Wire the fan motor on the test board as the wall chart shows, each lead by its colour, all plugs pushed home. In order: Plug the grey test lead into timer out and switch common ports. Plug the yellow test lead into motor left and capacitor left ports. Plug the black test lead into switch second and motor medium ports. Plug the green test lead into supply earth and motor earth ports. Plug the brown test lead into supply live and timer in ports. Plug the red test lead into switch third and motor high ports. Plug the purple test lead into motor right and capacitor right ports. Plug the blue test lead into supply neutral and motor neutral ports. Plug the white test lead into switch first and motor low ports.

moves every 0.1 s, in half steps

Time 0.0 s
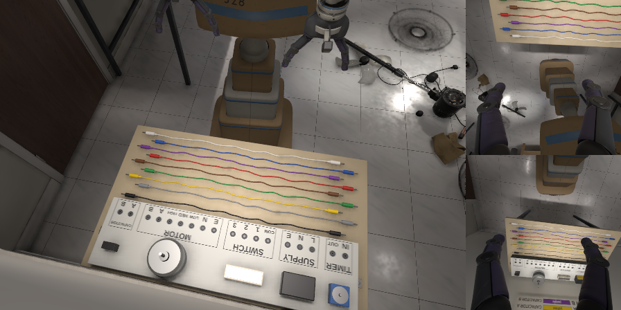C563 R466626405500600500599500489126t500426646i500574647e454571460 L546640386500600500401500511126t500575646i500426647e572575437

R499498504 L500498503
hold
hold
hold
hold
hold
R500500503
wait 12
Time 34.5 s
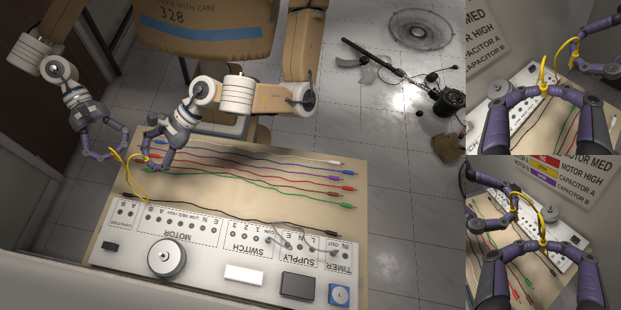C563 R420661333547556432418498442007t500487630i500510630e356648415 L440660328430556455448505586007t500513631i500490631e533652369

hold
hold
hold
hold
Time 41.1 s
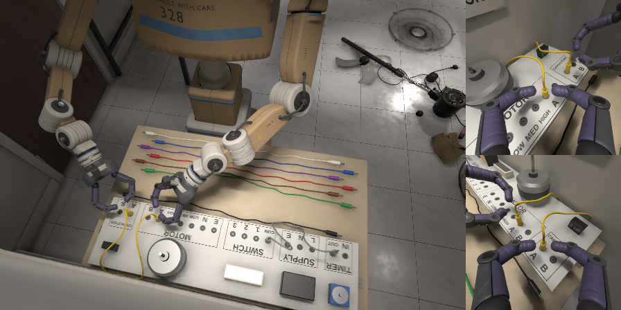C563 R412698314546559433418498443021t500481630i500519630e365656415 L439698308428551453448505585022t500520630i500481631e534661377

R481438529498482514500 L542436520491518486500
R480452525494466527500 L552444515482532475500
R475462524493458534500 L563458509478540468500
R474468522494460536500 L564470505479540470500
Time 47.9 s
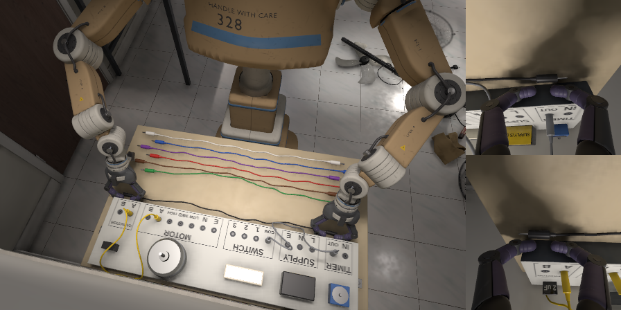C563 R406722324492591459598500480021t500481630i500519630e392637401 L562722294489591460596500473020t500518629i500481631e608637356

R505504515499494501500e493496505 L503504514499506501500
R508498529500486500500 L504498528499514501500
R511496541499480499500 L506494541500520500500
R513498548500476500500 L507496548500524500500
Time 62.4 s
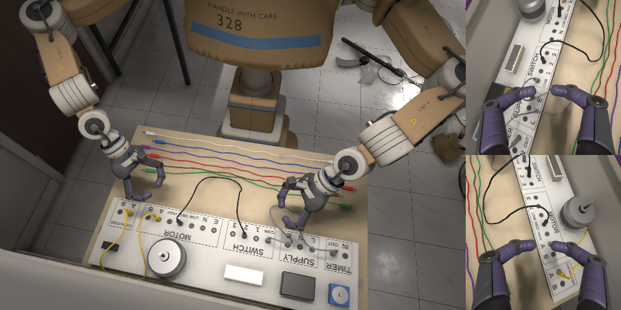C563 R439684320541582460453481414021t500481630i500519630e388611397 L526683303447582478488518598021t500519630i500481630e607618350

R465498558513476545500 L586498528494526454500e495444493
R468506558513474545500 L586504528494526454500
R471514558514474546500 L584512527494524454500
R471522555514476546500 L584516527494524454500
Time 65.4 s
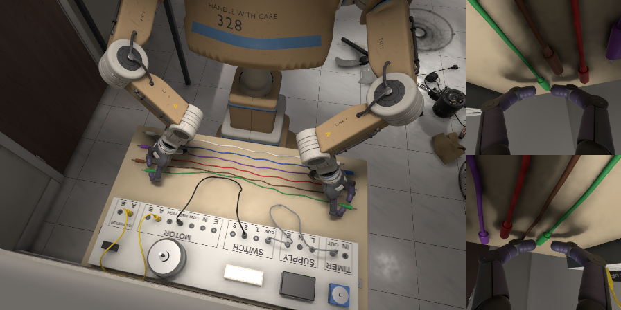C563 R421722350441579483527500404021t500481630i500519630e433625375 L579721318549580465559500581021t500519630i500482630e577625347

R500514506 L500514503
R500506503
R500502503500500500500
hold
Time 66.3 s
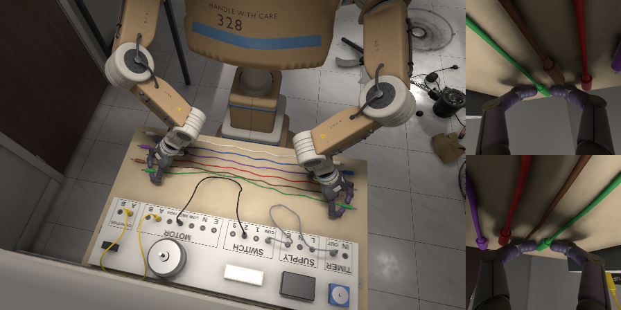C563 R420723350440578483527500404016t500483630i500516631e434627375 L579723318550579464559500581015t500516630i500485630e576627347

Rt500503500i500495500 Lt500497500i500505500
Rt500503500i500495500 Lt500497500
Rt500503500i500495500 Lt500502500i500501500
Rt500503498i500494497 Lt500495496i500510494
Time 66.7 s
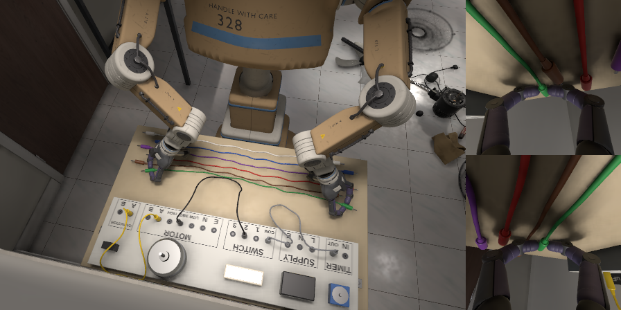C563 R420723350440579483527500404010t500485630i500512631e434626375 L578723318550579464559500581011t500514630i500487631e576627347

Rt500511493i500482489 Lt500488491i500520485
Rt500518488i500474480 Lt500485490i500522484
Rt500519487i500473479 Lt500488493i500516490
R500500503 Lt500490495i500512494
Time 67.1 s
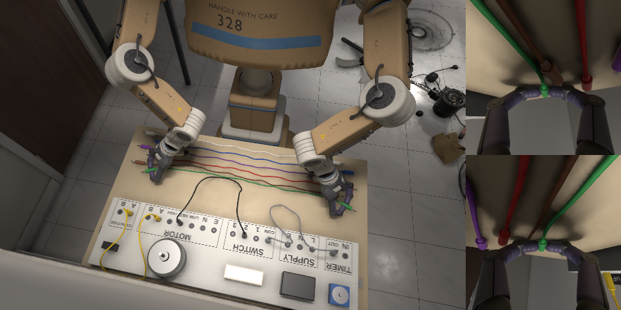C563 R420723350441579483527500404007t500486630i500510629e434627375 L579723318550579464559500581008t500514629i500490628e576628347

Rt500519487 Lt500491496i500511495
Rt500520487i500472479
Li500512494
hold
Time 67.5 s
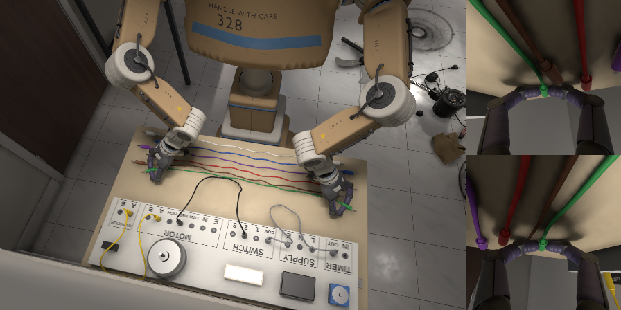C563 R421723350441579483527500404007t500486630i500510630e434626375 L579723318550579464559500581007t500513629i500489629e576627347

hold
R505482515497502492500 L501478517500496508500
R511446538493508478500 L502442542502492524500e563440488
R515430557490512464500t500520485i500471477 L504428561506488538500t500491494i500514493e597420492
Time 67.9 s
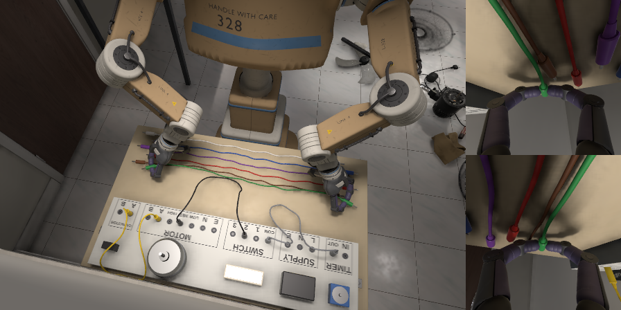C563 R422719353446583482525496403007t500487631i500510631e427621375 L578718321544583465557504582007t500513630i500489630e582622346

R517446567490512452500 L507446572509488546500t500489492i500516490e625436509
R521462566487512447500 L503464573509490555500t500487491i500519488e651456531
R525470556487512447500 L497472565508490556500t500485489i500521485
R533470544484514447500 L491470557505486556500t500484488i500524483
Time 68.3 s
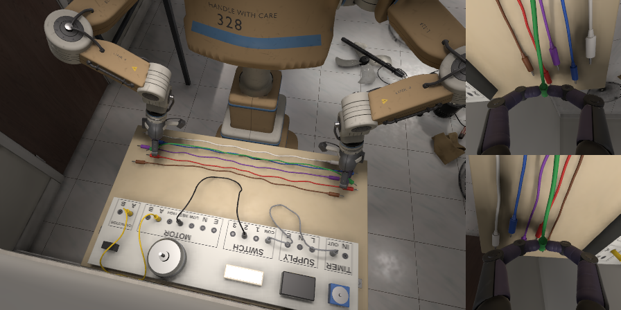C563 R427710366477595478512480403006t500487631i500510631e401611386 L578710336513595472546519587007t500513630i500489630e612611352

R544466529482518448500 L482466543503482552500t500482486i500526480
R553460508483524451500 L471460525502478551500
R557458485484528452500 L461456507503472549500t500480486i500528480
R564456464486532454500 L451454488505468551500
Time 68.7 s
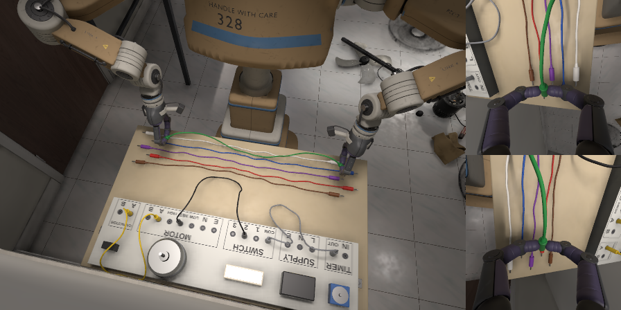C563 R439703368507594467486468406006t500487631i500510631e386611400 L572702342482595473521531593007t500513630i500489630e633611367

R569454446487532455500 L445452471505468548500
R564458440489528459500 L449458464506472541500
R555466444490524466500e500532503 L456466465504478534500t500481485i500528478
R546470447493520472500e500578511 L461470466504480528500
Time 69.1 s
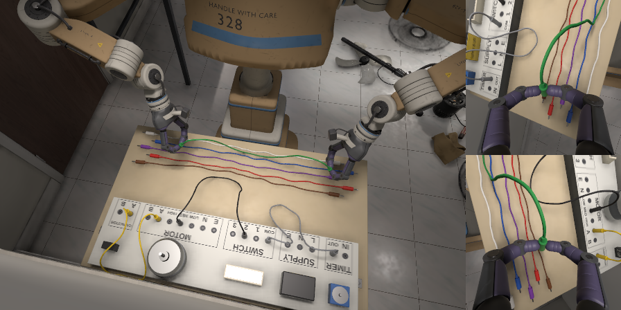C563 R453694356525586456457469415006t500487631i500510631e386614401 L560694334460587470491529595007t500513630i500489631e637611371

R543472445493518475500e508602512 L459470462504482525500
R550468426492522471500t500519486i500472478e527590498 L447466448505480530500t500484488i500523483e484498479
R559466407490524466500t500520485i500471476e536564482 L438464434504478534500t500488491i500519488e473500473
R559468402490520469500 L441468426504480531500t500489492i500516490
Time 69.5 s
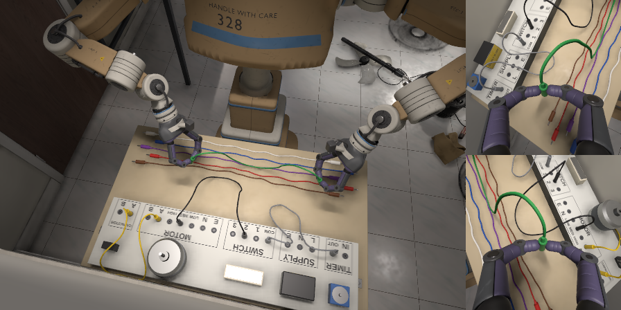C563 R464688339535578448438478425006t500487631i500510631e391632400 L549687322447578466471521593007t500513630i500489631e633611368

R554474400490516472500 L440476423504482528500t500487491i500519488
R547480396489516474500 L440482417500484527500t500485489i500522485
R543490389488514475500 L439492410500486527500t500483487i500524482
R534506387488514475500 L443508406500488527500t500482485i500527479
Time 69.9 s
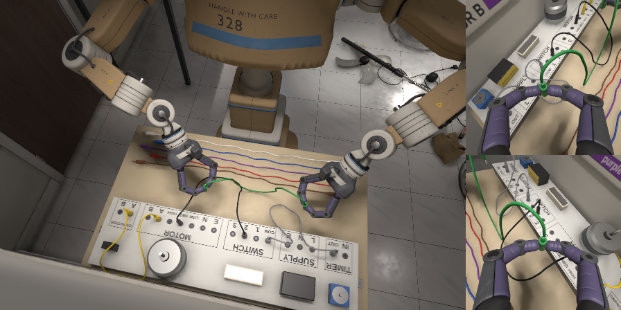C563 R475685316543567440426487433006t500487631i500510631e401638393 L536683303437567461457512589007t500513630i500489631e624615360

R523526396488514475500e557530477 L450530413498488526500t500481484i500528477
R509554429489510482500 L469556439498490520500e450584489
R501564460491506489500 L485568467499492513500e462588503
R498548485493504493500 L495556487499494507500t500481485e473556502
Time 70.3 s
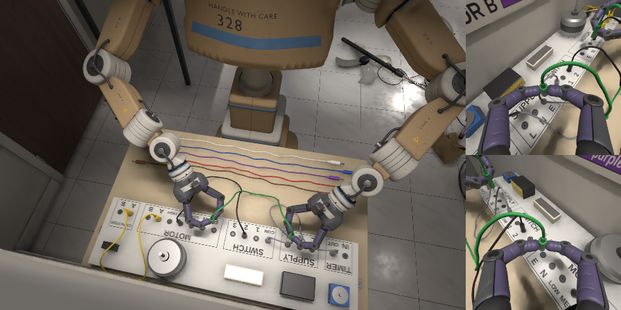C563 R479695299547558434420495440006t500487631i500510631e411645390 L529694288430557457450504586007t500513630i500489631e614630356

R498522496 L498528496497496503500
R499506499t500518487i500473479 Lt500483487i500526481
Rt500515490i500478484 Lt500486490i500521486
Rt500511493i500483489 Lt500489492i500516490
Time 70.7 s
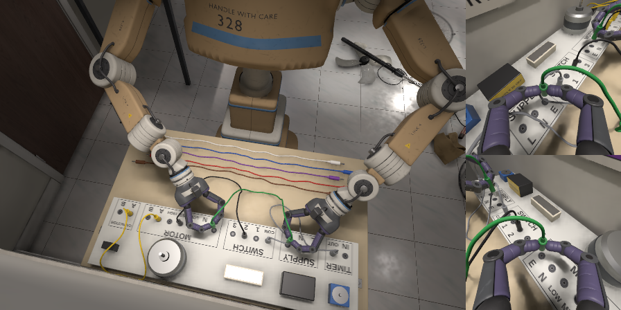C563 R478699298547556432420495440006t500487631i500510631e413647391 L529698287430556455448504586007t500513630i500489631e612633356

Rt500510494i500484491 Lt500491493i500514491
hold
hold
hold
R496512502503500500500 L486500501503500500500
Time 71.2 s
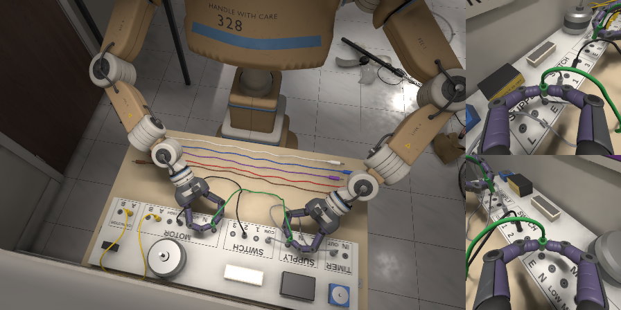C563 R478699298547556432420495440006t500487631i500510631e413647391 L529698287430556455448504585007t500513630i500490631e612633356

R493526502507500498500 L476508499506500497500e469516493
R494520503 L477524501t500490494i500515491
L489536503
L499528504
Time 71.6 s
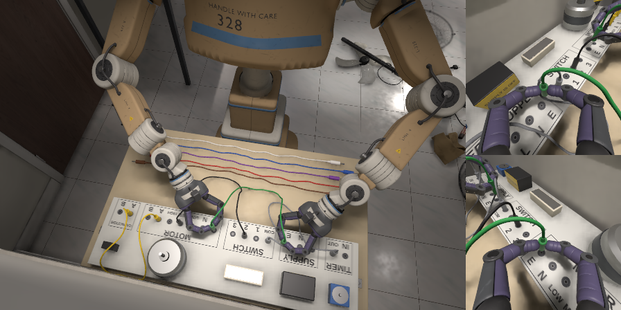C563 R478703297548558434420497440006t500487631i500510631e415647390 L525703287431558457449503586007t500513630i500490631e607637356

L507512504
L523502505
L537498504
L541496506
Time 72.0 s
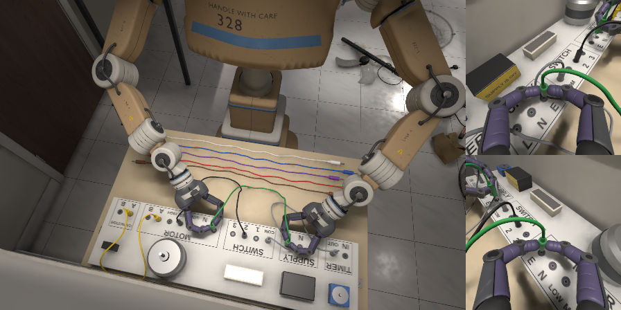C563 R478703298548558434420497440006t500487631i500510631e415647390 L529705287431558457448503586007t500513630i500490631e610638357

L538496506
hold
L500494503
L480494501
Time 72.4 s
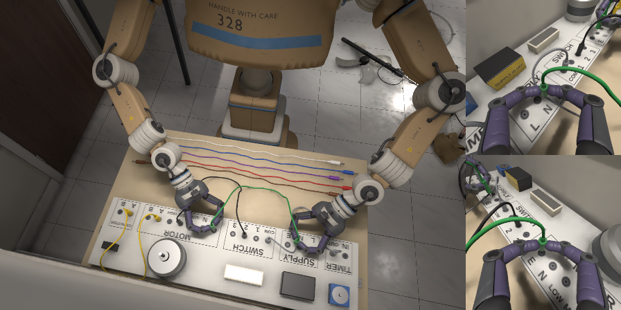C563 R478703298547558434420497440006t500487631i500510631e415647390 L534705288431558457448503586007t500513630i500490631e613637359

R499498501 L467494500
R499506501 L472496501
R500514503 L487498502
R500516506 L494500503
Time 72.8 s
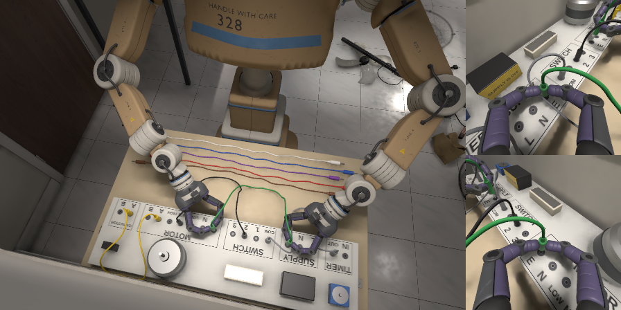C563 R478704297548558434420497440006t500487631i500510631e416648390 L529705287431558457448503586007t500513630i500490631e610638357

R499512504 L497502503
R500508503 L499504504
R499506501 L500506503
Rt500511493i500483489
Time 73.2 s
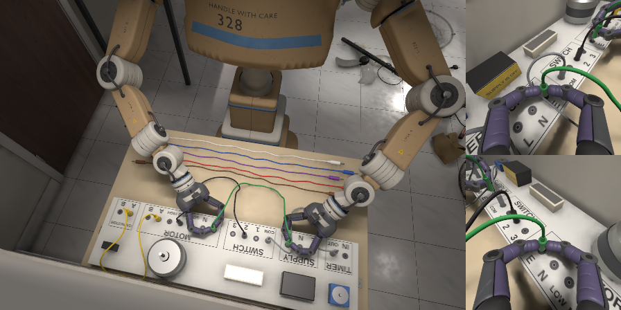C563 R478707297547558434420497440006t500487631i500510631e417649391 L529706287431558456448503586007t500513630i500490631e609639358

hold
Rt500513491i500480486 Lt500488493i500518489
Rt500515490i500478484 Lt500486491i500521486
R499500504t500518488i500474480 L499500504t500483489i500524482
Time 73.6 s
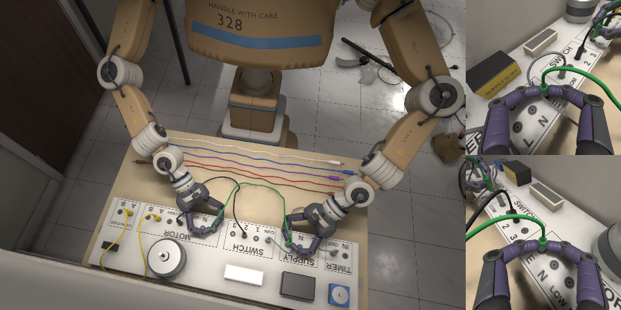C563 R478707297548558434420497440006t500487631i500510631e417649391 L529707287431558456448503586007t500513630i500490631e609639358

R499506504t500520486i500472477 L499506504t500481487i500527479
R499512504t500520485i500471476 L500510506t500480485i500529476
R497516506 L502516504i500529477
R497516506 L502516504
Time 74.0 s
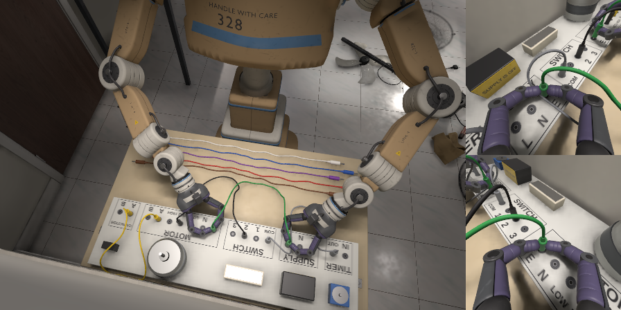C563 R478709297548557433420497440006t500487631i500510631e418650391 L529708287431557456448503586007t500513630i500489631e608640358

R496520507 L503518506
R497524506 L503522506e487506496
R497528506 L502526504
R497524506 L502526504
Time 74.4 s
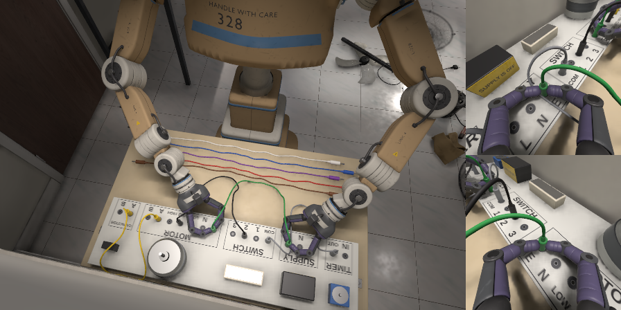C563 R478710297548556433420497440007t500487630i500510631e419651391 L529710287431557456448503586007t500513630i500489631e607641357

R496524507
L503522506
hold
hold
R499508504t500511494i500483490 L502508504t500482488i500527480
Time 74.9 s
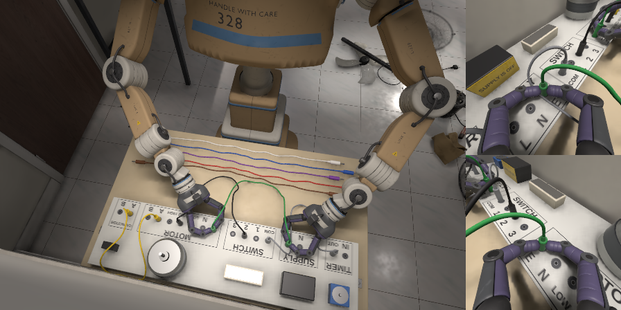C563 R478711297548556433420497440007t500487630i500510631e420651391 L529710287430557456448503586007t500513630i500489631e606641357

R500498503t500500501i500499500 L502496504t500491494i500515490
R500494503t500498500i500502500 L502494504t500502499i500499498
Rt500496500i500504500 L502492504t500506500i500492500
R499484507t500493499i500509500 L503482506t500507501i500491500
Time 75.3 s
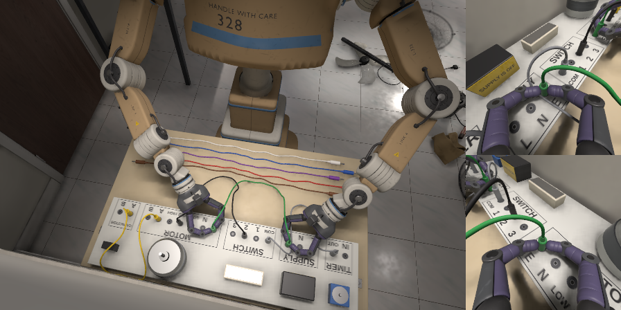C563 R478710297547558434420497440010t500485631i500512631e418651391 L529710287431558457448503586010t500515630i500488630e608640357

R496470510500500500500t500493500i500508500 L505470507t500506501i500491501
R493456513t500497500i500505500 L509456511t500502500i500493501
R489446517t500501500e466478501 L515444514i500498500
R484434526e456472506 L520434516i500501500
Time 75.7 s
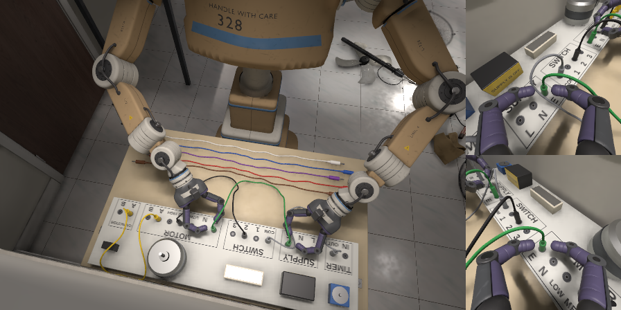C563 R476702300547558434420497441023t500479630i500519631e412648392 L532702289431558456448503585024t500520630i500479631e614636358

R477426533503498503500e452466507 L528426520500502497500t500499500
R464426548513494515500e456452500 L535428527505508480500i500502500
R447434563524488530500e467436486 L539438534511514461500
R432452570530484539500 L545454539514516453500
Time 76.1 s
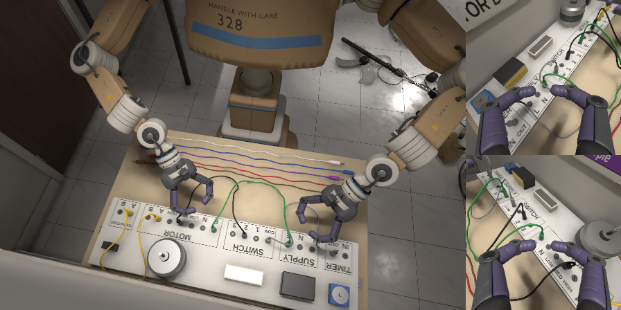C563 R469688309543568441423493437021t500481630i500519631e402639393 L539688295438568461453507588021t500519630i500481631e621623359

R422468575533484541500 L551466548514516450500
R418482577536484541500e489422479 L553478555512516449500e477434478
R417492578536484541500e496426480 L553490557514516447500
R418502577534484543500e502436483 L550504555515516448500
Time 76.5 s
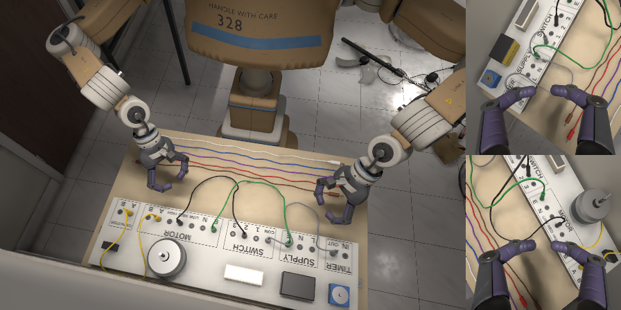C563 R451684326524589462434487426021t500481630i500519631e398623390 L551684306463589474467514594021t500519630i500481631e619610356

R419510575534484543500e509440481 L549514556515516448500
R418518574534484543500e512440484 L546526556514516447500
R422524572533486541500e519436479 L540532554514516447500
R422532572534486543500e529444478 L537542551514516447500e415480468
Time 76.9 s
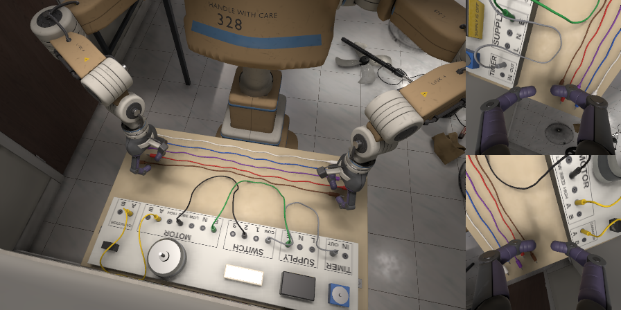C563 R433689341498599485447486416021t500481630i500519631e398610388 L562689317496599486484513598021t500519630i500481631e609605351

R422540569534486543500e537466475 L536552547512516449500e403488470
R430548563531486540500e548484468 L530556539514516450500e390512474
R436562560531486540500e564498461 L523564535514516450500e380534479
R451572547530486539500e580526455 L514566524511514453500e368546489
